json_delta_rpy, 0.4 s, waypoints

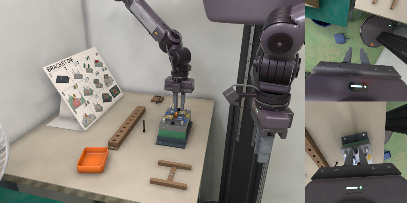R 20 -262 93, -1 1 -100, -26 97 1, 17. L 299 138 185, 1 0 -100, -86 -50 0, 24. Camera 842 251 531, -72 -57 -39, -62 79 -1

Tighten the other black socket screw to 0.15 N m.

{"right": {"position": {"x": -0.2, "y": -0.6, "z": 0.3}, "rotation": {"roll": 0.3, "pitch": -0.2, "yaw": 17.9}, "grip": 0.00}, "left": {"position": {"x": 0.0, "y": -0.1, "z": 0.0}, "rotation": {"roll": -0.1, "pitch": 0.0, "yaw": 0.0}}}
